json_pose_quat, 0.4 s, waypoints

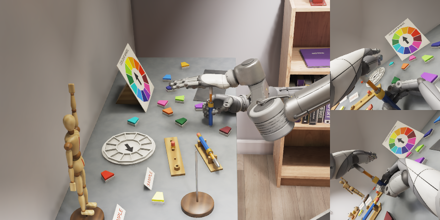R 636 17 67, 32 95 5, 94 -32 8, 8, tips 16 37 134, 24 61 136, 6 61 135, -11 60 131. L 689 7 103, 47 6 -88, -87 -10 -48, 38, tips 30 -104 101, 29 -152 109, 4 -166 110, -19 -156 105. Base. Camera 400 1544 1025, 22 -82 -52, -97 -23 -5
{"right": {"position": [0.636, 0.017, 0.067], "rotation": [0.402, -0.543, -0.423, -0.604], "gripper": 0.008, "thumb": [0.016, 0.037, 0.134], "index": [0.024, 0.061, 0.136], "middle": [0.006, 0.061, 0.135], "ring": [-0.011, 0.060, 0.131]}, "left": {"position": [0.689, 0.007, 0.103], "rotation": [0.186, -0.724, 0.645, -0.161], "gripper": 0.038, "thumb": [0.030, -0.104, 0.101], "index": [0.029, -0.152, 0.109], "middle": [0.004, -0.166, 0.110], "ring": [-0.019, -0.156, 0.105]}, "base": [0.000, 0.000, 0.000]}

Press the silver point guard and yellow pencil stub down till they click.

{"right": {"position": [0.637, 0.017, 0.066], "rotation": [0.402, -0.544, -0.423, -0.603], "gripper": 0.000, "thumb": [0.014, 0.063, 0.124], "index": [0.022, 0.045, 0.129], "middle": [0.006, 0.056, 0.133], "ring": [-0.011, 0.058, 0.130]}, "left": {"position": [0.689, 0.008, 0.091], "rotation": [0.186, -0.724, 0.644, -0.162], "thumb": [0.031, -0.104, 0.100], "index": [0.029, -0.155, 0.105], "middle": [0.004, -0.165, 0.111], "ring": [-0.019, -0.156, 0.106]}}
